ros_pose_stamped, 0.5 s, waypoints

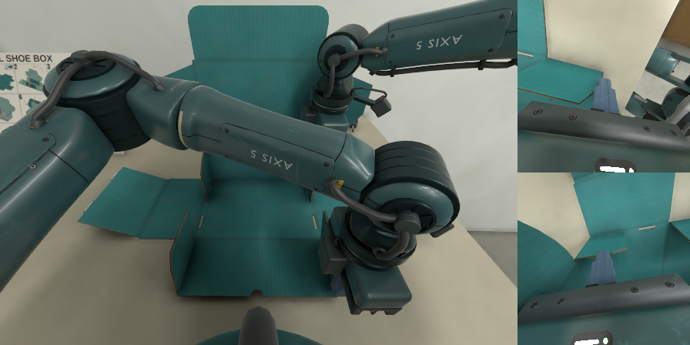R 500 -125 120, 15 0 -99, -99 1 -15, 0. L 251 -121 54, 4 0 -100, -100 1 -4, 0. Base. Head 0 39. Camera 115 0 383, 78 0 -63, 0 -100 0
right_pose: {position: {x: 0.4999, y: -0.1253, z: 0.1196}, orientation: {x: -0.701, y: 0.709, z: -0.052, w: 0.056}}
right_gripper: {position: 0.0000}
left_pose: {position: {x: 0.2510, y: -0.1212, z: 0.0545}, orientation: {x: -0.704, y: 0.710, z: -0.014, w: 0.011}}
left_gripper: {position: 0.0000}
base: {forward: 0.0000, left: 0.0000, turn_left: 0.000}
head: {pan: -0.001, tilt: 0.680}

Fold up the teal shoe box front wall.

right_pose: {position: {x: 0.5000, y: -0.1254, z: 0.1146}, orientation: {x: -0.702, y: 0.709, z: -0.050, w: 0.053}}
left_pose: {position: {x: 0.2949, y: -0.1225, z: 0.1053}, orientation: {x: -0.689, y: 0.696, z: -0.141, w: 0.141}}
base: {forward: 0.0001, left: 0.0001, turn_left: 0.001}
